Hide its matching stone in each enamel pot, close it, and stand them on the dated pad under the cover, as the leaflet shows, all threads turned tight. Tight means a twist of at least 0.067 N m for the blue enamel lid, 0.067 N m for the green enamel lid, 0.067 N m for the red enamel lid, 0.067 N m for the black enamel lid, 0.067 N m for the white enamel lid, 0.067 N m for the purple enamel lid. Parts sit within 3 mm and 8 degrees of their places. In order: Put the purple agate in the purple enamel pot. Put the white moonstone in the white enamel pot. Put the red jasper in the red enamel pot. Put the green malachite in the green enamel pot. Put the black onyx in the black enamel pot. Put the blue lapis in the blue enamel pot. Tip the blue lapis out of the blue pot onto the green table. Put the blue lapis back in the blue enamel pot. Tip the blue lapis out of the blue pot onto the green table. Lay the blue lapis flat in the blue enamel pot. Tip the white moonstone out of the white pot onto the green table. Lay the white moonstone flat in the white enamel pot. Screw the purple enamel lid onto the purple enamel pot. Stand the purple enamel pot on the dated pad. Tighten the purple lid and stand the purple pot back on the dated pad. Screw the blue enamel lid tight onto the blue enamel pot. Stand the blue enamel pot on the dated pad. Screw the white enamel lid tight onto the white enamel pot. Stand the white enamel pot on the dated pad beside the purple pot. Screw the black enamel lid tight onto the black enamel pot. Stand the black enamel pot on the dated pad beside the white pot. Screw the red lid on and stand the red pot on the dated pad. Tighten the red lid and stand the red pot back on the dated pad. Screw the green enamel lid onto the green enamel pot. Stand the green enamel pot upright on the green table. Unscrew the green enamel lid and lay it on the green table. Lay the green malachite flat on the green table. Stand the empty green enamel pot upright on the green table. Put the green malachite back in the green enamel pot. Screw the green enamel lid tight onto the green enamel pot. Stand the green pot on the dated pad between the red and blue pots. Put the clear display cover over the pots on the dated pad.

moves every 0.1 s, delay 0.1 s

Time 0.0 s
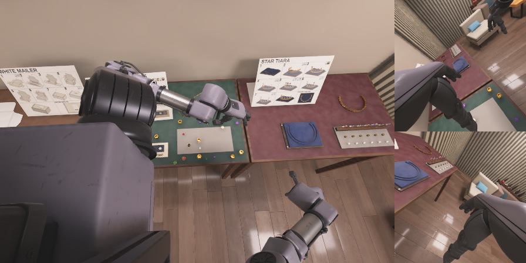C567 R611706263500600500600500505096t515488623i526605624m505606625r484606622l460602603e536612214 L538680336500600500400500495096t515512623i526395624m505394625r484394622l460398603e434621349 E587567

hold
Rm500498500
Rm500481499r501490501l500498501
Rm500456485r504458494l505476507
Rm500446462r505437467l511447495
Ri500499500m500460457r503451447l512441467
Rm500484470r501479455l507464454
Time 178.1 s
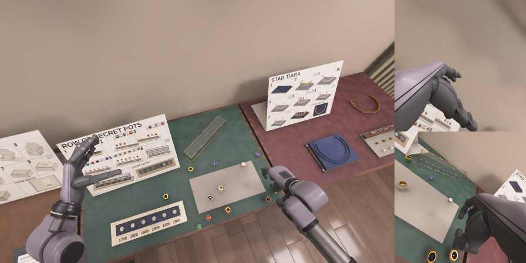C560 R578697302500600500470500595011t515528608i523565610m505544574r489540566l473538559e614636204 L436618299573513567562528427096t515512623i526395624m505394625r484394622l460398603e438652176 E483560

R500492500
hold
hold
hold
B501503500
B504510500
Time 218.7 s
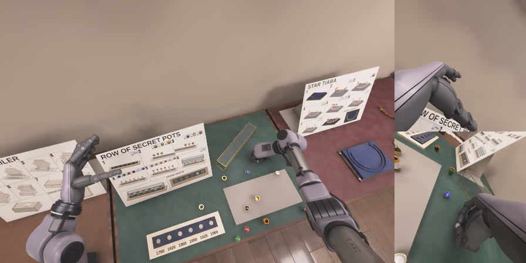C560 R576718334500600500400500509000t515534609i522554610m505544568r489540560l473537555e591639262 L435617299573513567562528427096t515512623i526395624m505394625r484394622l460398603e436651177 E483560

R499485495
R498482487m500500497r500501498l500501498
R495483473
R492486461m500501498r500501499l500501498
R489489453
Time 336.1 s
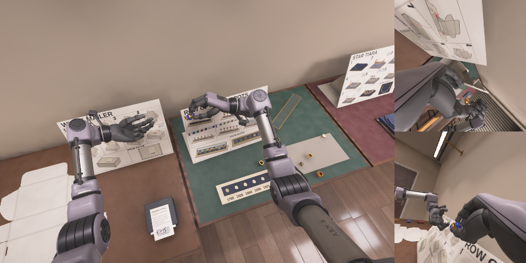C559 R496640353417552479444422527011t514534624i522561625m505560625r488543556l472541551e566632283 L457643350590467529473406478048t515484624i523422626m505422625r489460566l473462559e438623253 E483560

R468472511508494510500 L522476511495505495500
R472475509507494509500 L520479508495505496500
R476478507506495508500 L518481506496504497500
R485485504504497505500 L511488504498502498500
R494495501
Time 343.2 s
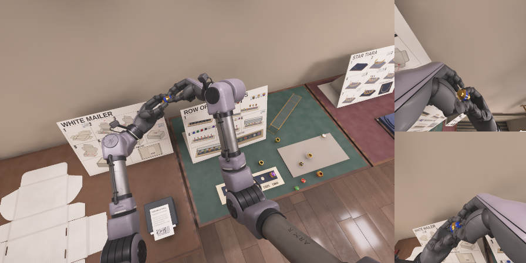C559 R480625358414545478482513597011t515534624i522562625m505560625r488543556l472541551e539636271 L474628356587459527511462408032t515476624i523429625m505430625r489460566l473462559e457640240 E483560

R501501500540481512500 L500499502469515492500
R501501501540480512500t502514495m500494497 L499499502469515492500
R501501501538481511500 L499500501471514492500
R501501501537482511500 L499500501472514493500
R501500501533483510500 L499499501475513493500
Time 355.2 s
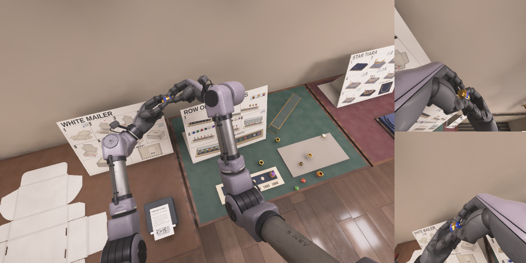C559 R480626358412544481491525596011t515534624i522561625m505560625r488543556l472541551e536635270 L474628356587460528518473405018t515470624i522435626m505438625r488457557l472460552e457640239 E483560

R499499501474512492500 L500500500520491505500t500498500r500501501l500501501
R499500501475511492500 L500500500518492505500m500502500r500501502
R499500501478510493500 L500501500516493504500l500501502
R499500500481508494500 L501500500514494504500
R499500500484507495500 L501500499512494503500t500499499i500503499m500501499r500500502
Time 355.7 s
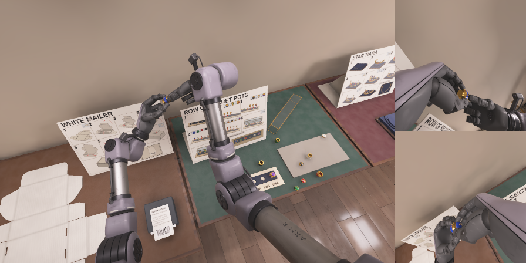C559 R480625358414546479516564575011t514534624i522561625m505560625r488543556l472541551e530626277 L474629356586458528534507406019t515470624i522435626m505438625r488458559l473461553e454639241 E483560

R499500500487505496500 L500500499509495502500i500502499r500501502l500500501
L500500499505498501500r500501502l500501502
R499500500497500499500 Lt500498499i500504499r500501502
L500500500t501494499i500505499m500504499r500499500l500500501
Lt501492498i499506498m500505498r500499498l500499498
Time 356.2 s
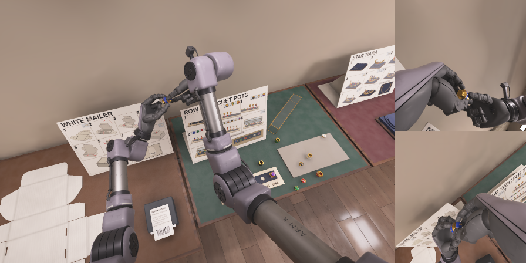C559 R480625358414546478525575561011t514534624i522561625m505560625r488543556l472541551e528622281 L474629356586457528540521411019t515471624i522436625m505437625r489460562l473462556e452637243 E483560

Lt501487497i499509498m500507498
Lt502479493i499513496m500511495r500499497
L500500500501500501500t503474490i499515495m500513494l500499498
R500500500498501499500 L500500500503499501500i499515495r500499497
R500500501495503499500 L500500500505497501500t503476491l500499498
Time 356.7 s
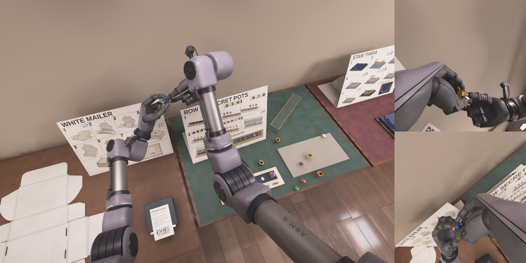C559 R480625358414547477525576560011t514534624i522561625m505560625r488543556l472541551e528621281 L474629356586457528539521411016t515469624i522437625m505438625r488458558l473461553e452636244 E483560

R500500501493504498500 L500500500507496502500
R500500501492504498500 L500500500508496502500t502478492i499514495
R500500500493503498500 L500500500507497502500t502479493m500512495l500500499
R500500500495502499500 L500500500505498502500t502480493i499513496
R500500500497501499500 L500500499503499501500i499512496m500511495
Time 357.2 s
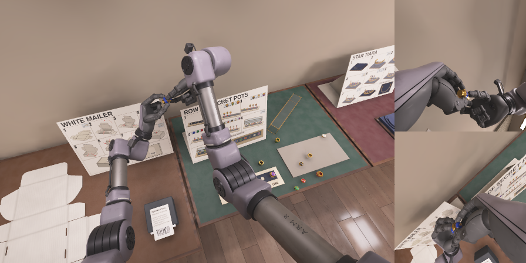C559 R480625358415547477530581550011t513534624i522561625m505560625r488543556l472541551e528618283 L474629356586457528544532416016t515469624i522437625m505439625r488457556l472460551e450633247 E483560

R500500500 Lt502481494m500510495
Lt501482494i499511496
Li499511497
Rt506516495m500494498 Lt501482495m500509496
hold
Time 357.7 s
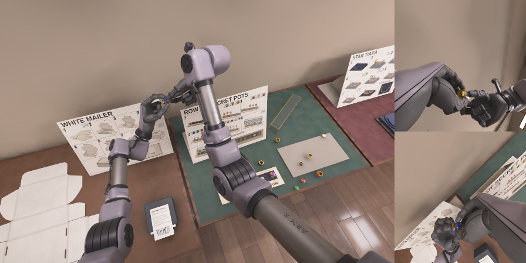C559 R480625358415547476531582548011t513534624i522561625m505560625r488543556l472541551e528618284 L474629356586457528544535417016t515469624i522437625m505439624r488457556l472460551e450632248 E483560

Lt501482494
Lt501483495
Lt501488496i499508497m500507497
Rt505515495i500493498 Lt500496499i500503499m500502499
Lt500501500i500499500m500499500
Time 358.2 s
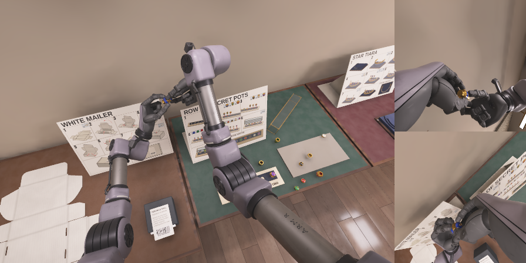C559 R480625358415547476531582548011t514534624i522561625m505560625r488543556l472541551e528618284 L474629356586457528544534417017t515469624i522437625m505439625r488457556l472460551e450632248 E483560

hold
Li500499500m500499500
Lt500501500
Lt500503500i500497500m500498500
Rt502514495i499491497m500495498 Lt500505500i500496500m500497500
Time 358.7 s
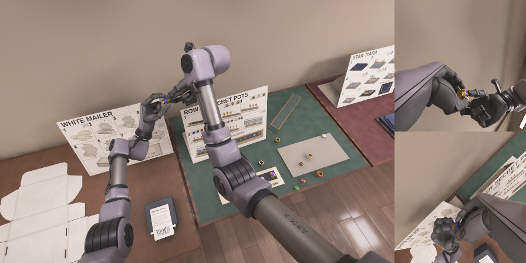C559 R480625358415547476532582548011t516534624i522562625m505560625r488543556l472541551e528618284 L474629356586457528544535417021t515471624i522435626m505436625r488457556l472460551e450632248 E483560

Lt500503500i500497500m500497499
Li500499500
Lm500499500r500501502l500501502
Rt501515495i499490497 Lr500501505l500501504
Rt501516495m500494498 Lr500502506l500501504
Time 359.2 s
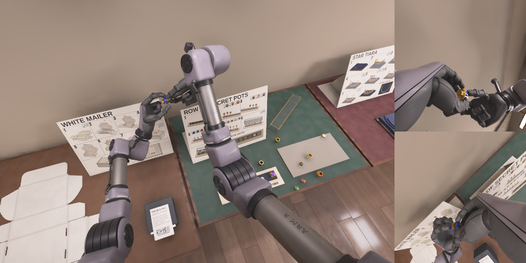C559 R480625358415547477532582548011t516535624i522562625m505560625r488543556l472541551e528618284 L474629356586457528544535417029t515475624i522431626m505432625r488458558l472461552e450632248 E483560

Lr500502506l500501505
Rt501515495 Lr500501504l500501504
R500500500501500500500t501514495m500494497 L500500500499500500500t500501500i500498500m500498500r500500503l500501504
R500500500506497502500t501513496i499491497m500495498 L500500500495502499500t500505500i500495500m500494500
R500500500512494503500t502512496 L501500500490505497500t500507500i501493500m500493500
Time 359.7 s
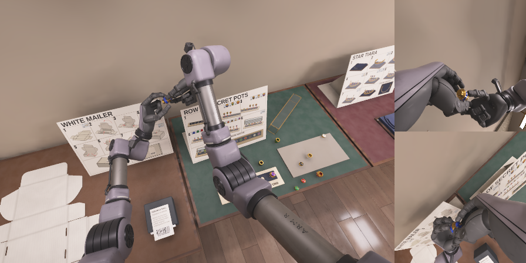C559 R480625358415547477531581549011t515535624i522562625m505560625r488543556l472541551e528618283 L474629356586457528544534417030t515476624i523430626m505431625r489460565l473462559e450632248 E483560

R501500499519491505500 L501500500486507496500
R500500499524489507500 L500500500482509495500i500498500
R500501499528486508500t501512496i500492497m500496498 L499499500478510494500
R500501500532484509500 L499499500475512493500
R501501500536483510500 L499498501472513492500
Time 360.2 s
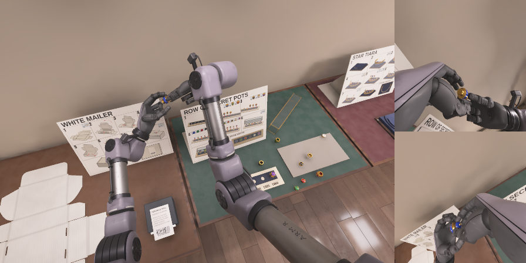C559 R479625358414546478510557581011t515534624i522562625m505560625r488543556l472541551e530626277 L474629356586458528532503405042t515482624i523424626m505425625r489460566l473462560e454639241 E483560

R501501500538482511500t502515495i499491497m500494498 L499499501470513492500
R501501500540481512500t502516495i499490497 L499499501469514492500
R502501500541481512500t502517494m500493497 L499500501468515491500
R501500500541481512500 L499499501468515491500
R501501500540480512500t502516495m500494497 L500499501468515492500
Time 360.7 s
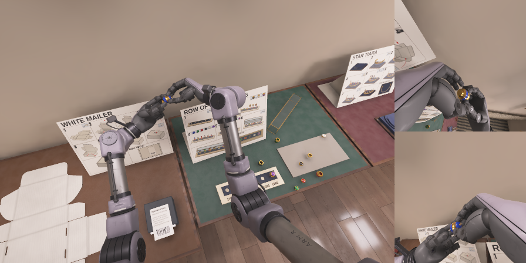C559 R480626358412544481474491596011t515534624i522562625m505560625r488543556l472541551e541638269 L473628356587460527504450414043t515482624i523424626m505425625r489460566l473462560e457639241 E483560

R501502501540480512500 L500499501468515492500
R501501502538481512500t502515495i499491497 L500499502470515492500
R501500501537482512500 L499499501471514492500
R501499502535483511500t502514495m500495498 L499499501473513493500
R502499501531485509500 L500500501476512494500
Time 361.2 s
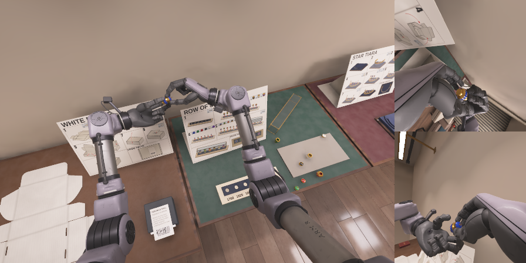C559 R480626358411540480456429554011t515534624i522562625m505560625r488543556l472541551e555636277 L473628356588461526476414454043t515482624i523424626m505425625r489460566l473462560e451630250 E483560

R501499501527486508500i500492497 L500500501479511494500
R501499501522488507500i500491497 L500500500483509495500
R501499501517491505500t502516495m500494498 L499499500487507497500
R501499500510495502500t502517494m500493497 L500500500493504499500
Ri499490497
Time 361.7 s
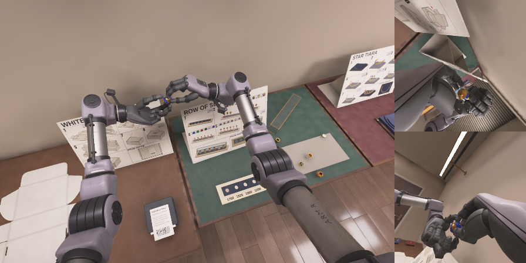C559 R480626358410538479459410512011t515534624i522561625m505560625r488543556l472541551e555621292 L473628356589461525464408487043t515482624i523424626m505425625r489460566l473462560e445617260 E483560

R500500499500499500500
L500500500500500500500
L500499500
Rt503516495
hold
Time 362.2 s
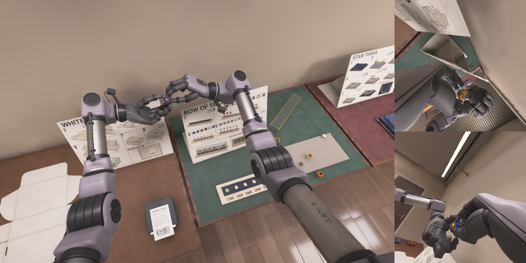C559 R480626358410538478459409511011t514534624i522561625m505560625r488543556l472541551e554619293 L473628356589462524464408488043t515482624i523424626m505425625r489460566l473462560e445616261 E483560

hold
Rt502515495i500491497m500495498
R500500500498501499500 L500500500501499500500t500498500i500503500m500501500
R500501500491505498500t502514495 L500501501507496502500t500494500i499506500m500505500
R500502499483508497500 L500502500513494503500t500491500i499509500m500508500
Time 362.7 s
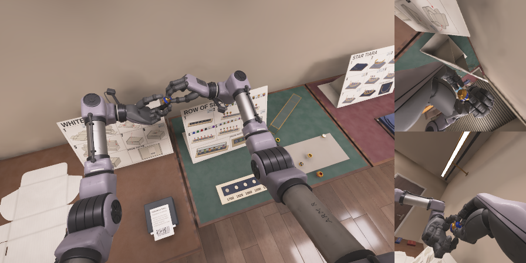C559 R480626358410539478458410513011t515534624i522561625m505560625r488543556l472541551e554619293 L473628356589462525464408486040t515481624i523426626m505425625r489460566l473462560e445617261 E483560

R500501498482509497500 L500502499514493503500t500490500m500510500
R500499499486507498500t502515495 L500501500511494502500t500496500i499506499m500504500
R500499500492504499500 L500500501506497502500t500497500m500504500
R500500501496502500500t502516495m500494498 L500500501503499501500t500498499i500503499m500501499
R500500500498501500500 L500500500502499500500t501488497i500506499m500505498r500500498l500500498
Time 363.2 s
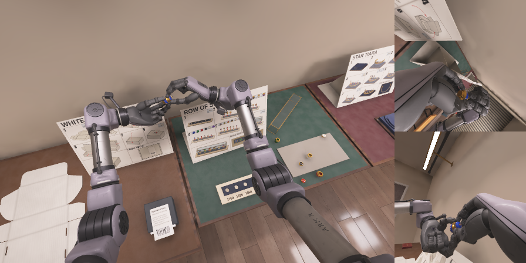C559 R480626358410537479457418538011t515534624i522561625m505560625r488543556l472541551e557630284 L473629357589462525471410467022t515472624i522436625m505435625r489460566l473462560e448624255 E483560

R500500500499501500500 Lt502480493i499510497m500508496r500500497
R500500500499501500500m500494497 L500500499501499500500t501484495i499508498m500506498r500500497l500500497
R500499500498501500500 L499499500502499501500t501486496i499509498r500500497
R500499500498501499500t502515495m500495497 Lt501488497m500505499r500500497l500500498
R500500500497502499500m500495498 L500500500502499500500t500489497i499508498m500504499r500500497l500500498
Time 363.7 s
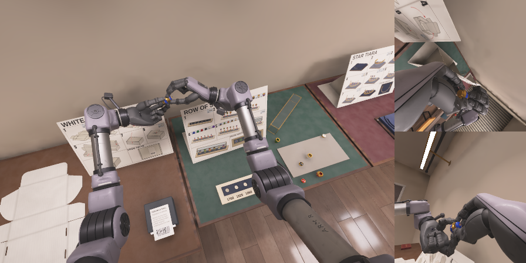C559 R480626358409537480458419542011t514534624i522561625m505560625r488543556l472541551e557631283 L473628356589461526472411464017t516469624i522437625m505437624r489460562l473462556e448626254 E483560

R500500500496502499500 L500500500503499500500t500491498i500506498m500503499r500499497l500500498
R500500500495502499500m500494498 L500500499503499501500t500493498i500505498m500502499r500499497l500500498
R500500500495502499500 L500500500503499501500t500495499i500504499m500501500l500499498
R500500500496502499500 Lt500496499r500499498l500499498
L500500500501499500500
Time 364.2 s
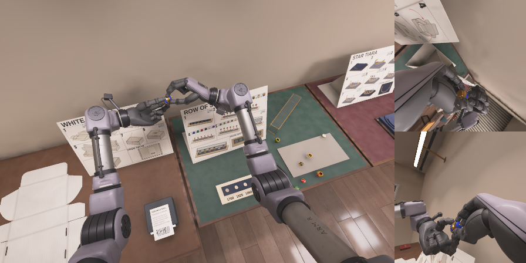C559 R480626358409537480458424549011t513534624i522561625m505560625r488543556l472541551e557633281 L473628356589461525473413459018t516470624i522436625m505437624r488459557l473462553e449627253 E483560

Lt499495499l500499499
hold
Ll500499499
Rt504514496
Lt499496499m500501500r500500501
Lt499497499i500504499l500500501
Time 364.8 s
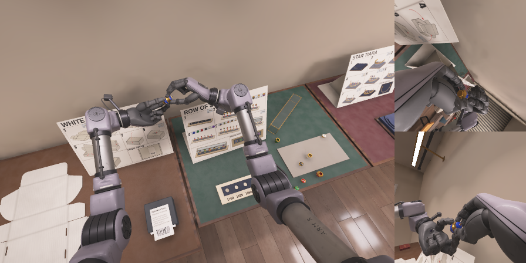C559 R480626358409538480458424549011t513534624i522561625m505560625r488543556l472541551e557633280 L473628356588461526473413459018t516470624i522437625m505437625r488458556l472460551e449627253 E483560

L500499499r500500502
Li500503499m500501499l500500502
Lt499498499i500502499m500500499r500501502l500501502
hold
Rt503513496i500493498m500495498 Lt499496499i500504499m500502500
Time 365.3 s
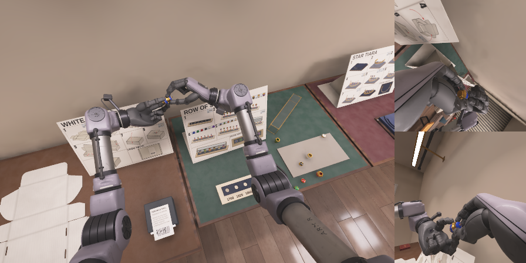C559 R480626358409538480458424549011t514534624i522561625m505560625r488543556l472541551e557633280 L473628356588461526474413459019t515471624i522437625m505436624r488458558l472461553e449627253 E483560

Lt500490497i499507498m500505498
Lt501482495i499511497m500508497r500499499l500500499
R500500500498501499500t503512496 L500500500502499501500t502478493i499513496m500510496r500499498l500499498
R500500500496502499500 L500500500504498501500r500499498
R500500500494503498500 L500500500506497502500t502477492i499515495m500511496r500499498
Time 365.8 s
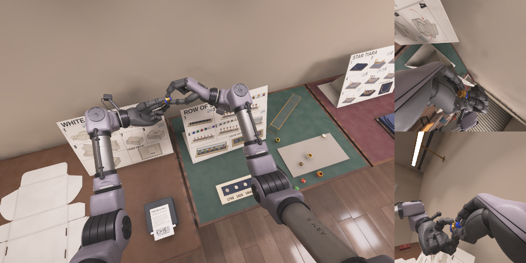C559 R480626358410538480458425551012t515534624i522561625m505560625r488543556l472541551e556634280 L473628356588461526475413457017t515469624i522437625m505437624r488458558l472461552e449628252 E483560

R500500500492504498500 L500501500508496502500t502475491i499516495m500512495l500499499
R500500500492504498500 L500500500508496502500t502473489i499516494m500513494
R500500500494503498500t504514496m500495497 L500500499506497501500t502474490m500512495
R500500500497502499500 L500500499504498501500t502476491i499515494m500511495
L500499500t501478492i499514495m500510496
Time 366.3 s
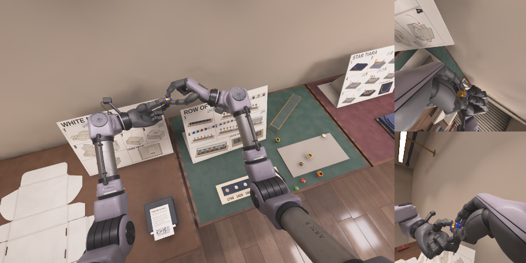C559 R480626358410538481458433561012t514534624i522561625m505560625r488543556l472541551e556636277 L473628356588461526479418447016t515469624i522438625m505438624r488457556l472460551e451631250 E483560

Lt501479493i499513496m500509496
Rt505515495i500492497m500494497 Lt501480493r500500499
Lt501481494i499512496
Rm500494498 Lt500482494m500508497
Rt505516495
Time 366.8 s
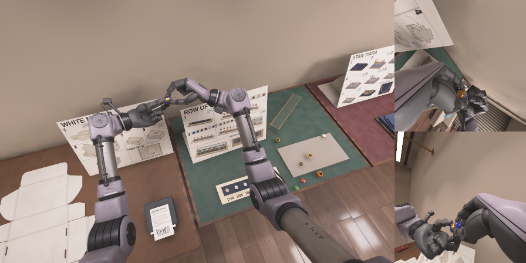C559 R480626358410538481459433562011t514534624i522561625m505560625r488543556l472541551e556637276 L473628356588461527480418446017t516469624i522437625m505438624r488457556l472460551e451631249 E483560

Rt506517494i499491497m500493497 Lt500482494
hold
Lt500491497i500506498m500504498
Lt499500500i500501500m500501500
Lt500501500i500499500m500499500
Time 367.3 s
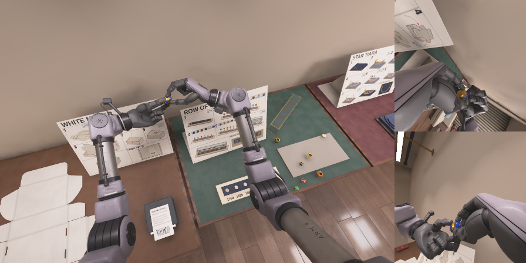C559 R480626358410538481459433562011t514534624i522561625m505560625r488543556l472541551e556636276 L473628356588461527480418446017t516469624i522437625m505438624r488457555l472460551e451631249 E483560

hold
Lt500500499i500499500m500499500
Rt501517494i499489496 Lt500501500m500498500
Lt500503500i500497500m500496500
Lm500497500
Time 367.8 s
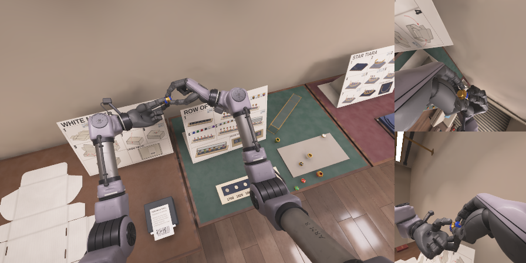C559 R480626358410538481459433562011t517534624i522562625m505559624r488543556l472541551e556636276 L473628356588461526480419445022t516472624i522435626m505436625r488457555l472460551e451631249 E483560

Rt501517494 Lm500499500r500501501l500500501
Lm500499500r500501505l500501504
Rt500518494 Lt499500500r500502507l500501504
Lr500502507l500501504
Lm500499501r500501505l500501504
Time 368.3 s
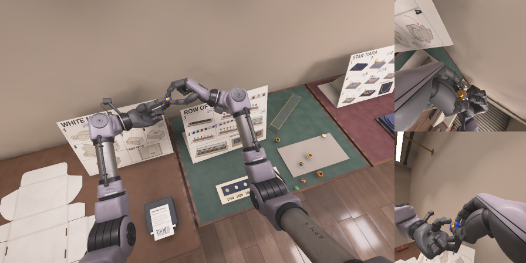C559 R480626358410538481459433562011t516534624i522562625m505559624r488543556l472541551e556637276 L473628356588461526480419445027t516474624i522432626m505432625r488459560l472460555e451631249 E483560

Ll500501503
Lr500500502l500501502
Ll500501501
Rt503517495i499490497 Lt500504501i500496500m500497500l500501501
R501499501 L498501500t500507501i501493500m500493500
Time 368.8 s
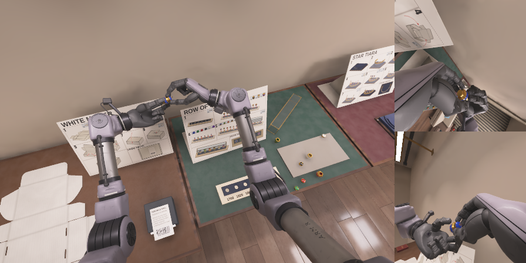C559 R480626358410538481459433562011t515534624i522561625m505559625r488543556l472541551e556637276 L473628356588461527480419445028t515474624i522432626m505431626r489460566l473462559e451631249 E483560

R503498501 L496502499t500510500i501491500m500491500
R504498501t502515495i500491497m500495498 L493504498
R506497502t501514495 L489506497
R509496503t501512496i500492498m500496499 L484508496
R511502500501500498500 L482511493501499501500
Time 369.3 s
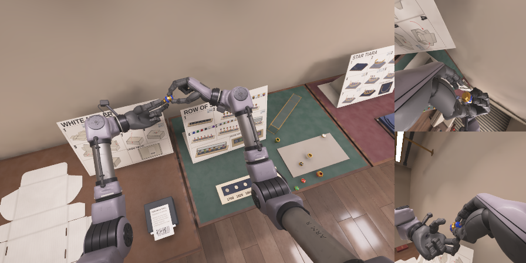C559 R482625359410538481459433562011t515534624i522562625m505560625r488543556l472541551e557636277 L470630355588461527480419445048t515485624i523422626m505422626r489460566l473463559e449632249 E483560

R511515493503499494500t501511496 L481516489502497504500
R511528486505499491500i500493497m500496498 L481522484503495506500
R511534482507499490500t501510497 L480525481504494508500
R513537480507498489500t501511497 L480527478504494509500
R515539478508497487500t502516495i500491497m500495498 L479527474504494510500
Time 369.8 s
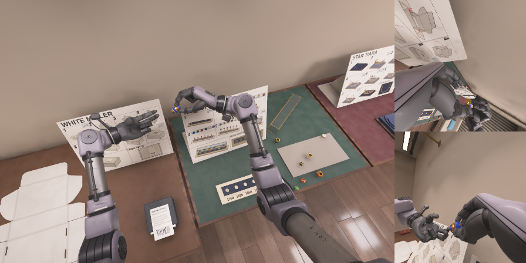C559 R488636353415551484450434556012t515534624i522561625m505560625r488543556l472541551e561640273 L460640348590468531492420441048t515485624i523422626m505422626r489460566l473463559e445637241 E483560

R517540477508497486500t502519493i499490497m500493497 L478527471505494511500
R519542474509496486500 L478528467506494513500
R521542472509495485500 L479527463506495514500
R523542470509495484500t502518494 L480525460505495515500
R525541469508494484500 L482523457505496516500
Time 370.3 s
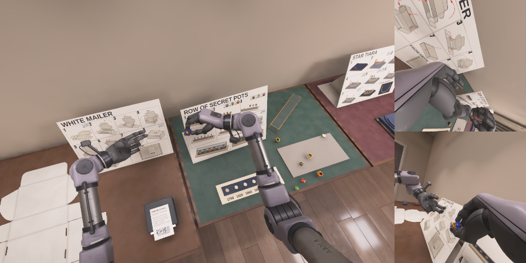C559 R498658341432572488431442542011t515535624i522562625m505560625r488543556l472541551e567647262 L449655332591485538516427434048t515485624i523422626m505422626r489460566l473463559e442647222 E483560

R526540467508493485500 L484521454506497517500
R528538466508492484500t502517495 L487518451507499518500
R529537465508492484500 L490513450507500519500
R530534465507491484500t502515495i499491497m500494497 L494509450506501519500
R531531465507491484500t502514495 L498505450506502518500
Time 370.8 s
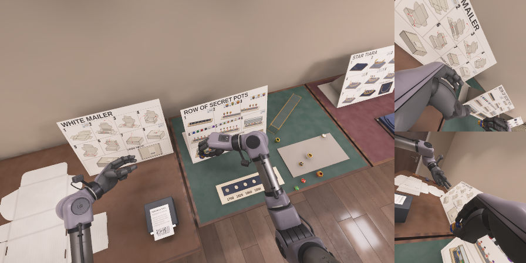C559 R513679324456589494413458525011t514534624i522561625m505560625r488543556l472541551e574652247 L442665308590511541540443428048t515485624i523422626m505422626r489460566l473463559e440653195 E483560

R530527466506491485500t502513496i500492498m500495498 L502501452507503517500
R529525466505490486500t502512496i500493498 L504496453507504517500
R529522467505490487500m500496498 L507493456506505516500
R528518469504491488500 L510491461506506513500
R526518471504491488500 L511490466506506512500
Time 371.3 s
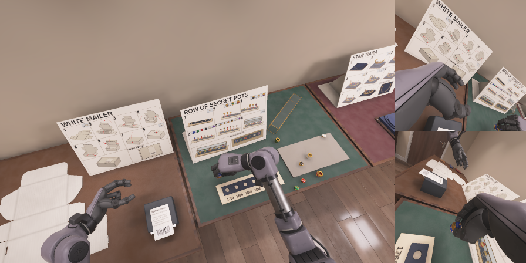C560 R529695304482598499402482504011t515534624i522562625m505560625r488543556l472541551e581656229 L442666281585535538549467419048t515485624i523422626m505422626r489460566l473463559e435651163 E483560

R524522473503491489500 L511489469505506511500
R517523480502493492500 L509491477504505507500
R508519491t502513496i500492497m500495498 L505495489502503503500
R502514499
R500510501
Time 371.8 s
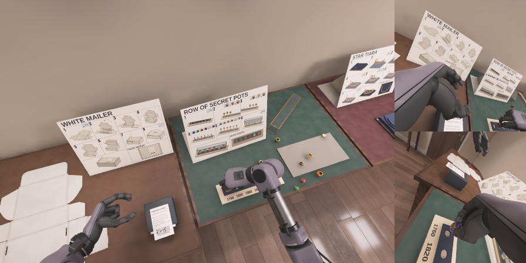C560 R537704296493600501400493495011t515534624i522562625m505560625r488543556l472541551e583656222 L445663271583543535547478415048t515485624i523422626m505422626r489460566l473463559e434646152 E483560

R500506500t502515495i500491497m500494498
R500503500
Rt502516495
Rt502515495
hold
hold
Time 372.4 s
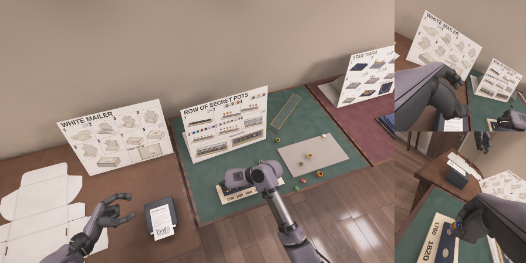C559 R539705297493600501400493495011t515534624i522562625m505560625r488543556l472541551e584654223 L448661272584543534547477415048t515485624i523422626m505422626r489460566l473463559e435644153 E483560

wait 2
R500503499501500499500
R500506499502500499500
R500507499502500499500t502514495
R500506500502500500500
R500504500
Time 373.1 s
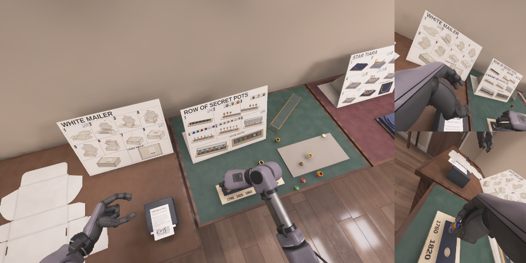C559 R539707297494600503400494495011t515534624i522562625m505560625r488543556l472541551e583654222 L448661272584543534547477415048t515485624i523422626m505422626r489460566l473463559e435644153 E483560

R500504500
R500503500
R500503500t502516495
R500503500
R500504500
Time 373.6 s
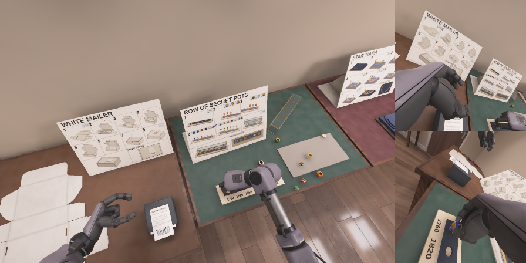C559 R539709297494600504400494495011t515534624i522562625m505560625r488543556l472541551e583654221 L448661272584543534547477415048t515485624i523422626m505422626r489460566l473463559e435644153 E483560

hold
R500501500
hold
Rt501515495
hold
hold
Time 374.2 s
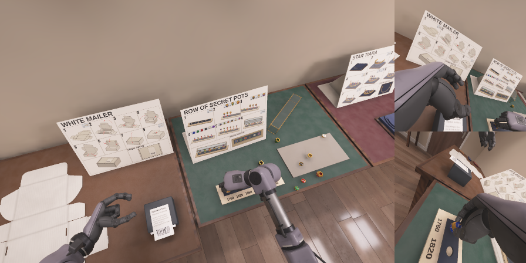C559 R539710297494600504400494495011t515534624i522562625m505560625r488543556l472541551e582654221 L448661272584543534547477415048t515485624i523422626m505422626r489460566l473463559e435644153 E483560

hold
Rt501507498i500496499m500497499
Rt501500500i500500501m500499500
Rt500499500i500501500m500501500
hold
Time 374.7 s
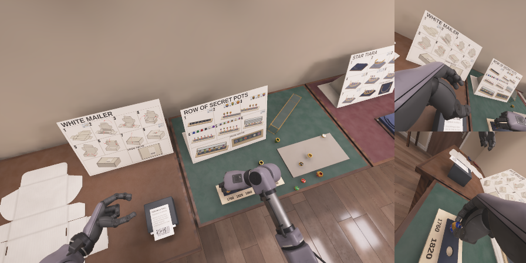C559 R539710297494600504400494495013t515534624i522562625m505560625r488543556l472541551e582654221 L448661272584543534547477415048t515485624i523422626m505422626r489460566l473463559e435644153 E483560

Rt500499500i500501500m500501500
Ri500501500m500501500
Rt500495500i500505500m500506500
Rt500494500i501506500m500507500r500498505l500498504
Rm500505500r500497506l500499504
Ri500501500r500498507l500499504
